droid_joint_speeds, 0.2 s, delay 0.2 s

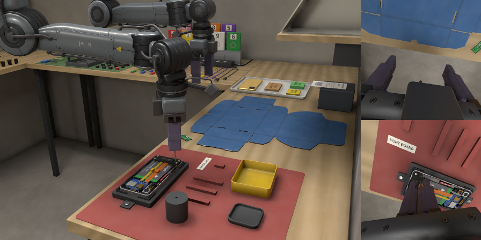R joints 3 -5 -23 82 43 -86 128, 420 -116 76, 0 1 -100, 54 -84 0, 12. L joints -17 -1 2 115 1 -97 -3, 330 260 140, 0 0 -100, 0 -100 0, 94. Torso joints 707. Base. Camera 765 -754 426, -42 83 -37, 89 45 -2

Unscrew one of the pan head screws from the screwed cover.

[0.03, -0.03, 0.00, -0.05, 0.17, 0.02, 0.17, 1.00, 0.00, 0.00, 0.00, 0.00, 0.00, 0.00, 0.00, 0.00, 0.000, 0.000, 0.000, 0.00]
